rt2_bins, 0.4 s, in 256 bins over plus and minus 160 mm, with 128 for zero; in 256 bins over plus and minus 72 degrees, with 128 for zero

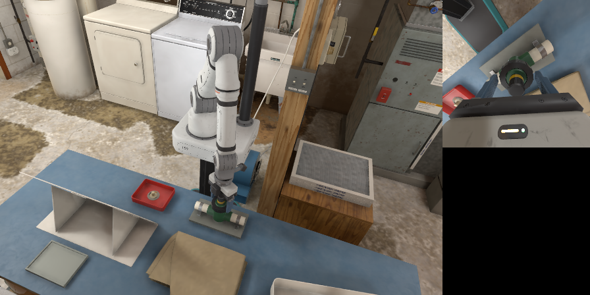R 354 198 110, 0 0 -100, 49 87 0, 81. Base. Camera 1064 395 1013, -73 -22 -65, -35 94 7

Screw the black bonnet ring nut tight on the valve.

0 128 128 122 128 128 199 68 128 128 128
